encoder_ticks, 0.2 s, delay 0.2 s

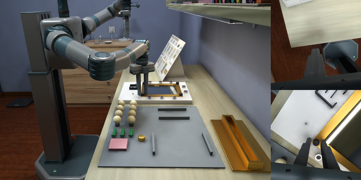R joints 76 49 -79 119 82 -95 130, 523 -237 46, 0 0 -100, 87 49 0, 29. L joints 120 67 -86 128 -61 106 -114, 402 339 301, 0 0 -100, 0 -100 0, 0. Torso joints 635. Base. Camera 557 -1406 512, -6 93 -36, 100 5 -3
2914,2600,1149,3400,2983,968,3522,29,3410,2805,1068,3505,1356,3255,755,0,635,0,0,2048

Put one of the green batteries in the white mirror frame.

2941,2606,1165,3406,3018,945,3503,25,3410,2805,1068,3506,1356,3255,755,0,635,0,0,2048
